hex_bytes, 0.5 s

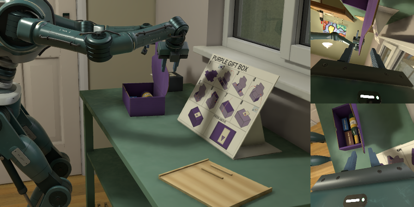R 59 367 1731, -11 83 55, 98 1 19, 35. L 2 331 2052, 19 19 -96, 98 3 20, 51. Base. Camera 581, 0 28 96, 100 -2 0

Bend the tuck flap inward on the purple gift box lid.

83B8149E87DA8047DCFFF7D17D98F480D805850D13800800800
